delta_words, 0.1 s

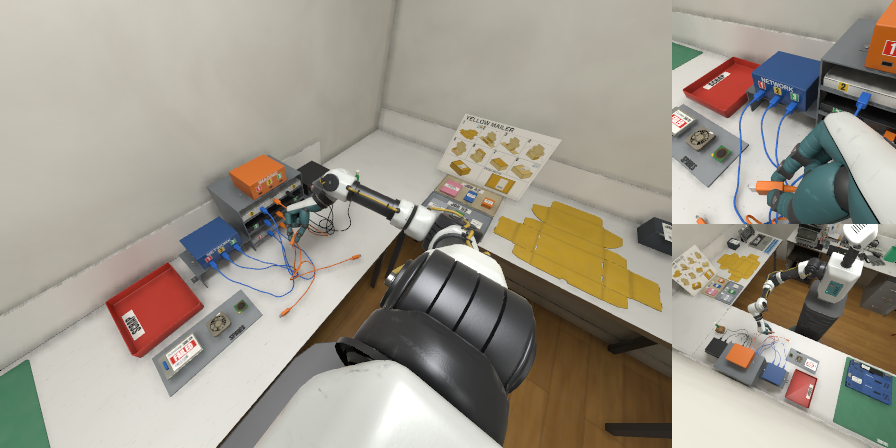R -129 541 427, -23 78 -59, -91 5 41, 0, tips 13 34 124, 17 52 126, 6 45 63, -10 42 56, -22 42 51. Base. Head -50 48. Camera 748, 1 75 66, 100 -1 0

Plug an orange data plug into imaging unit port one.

R right 9 up 1 near 1 tipaway 0t504527489i505472486m500500500r500500500l501499501 E501500
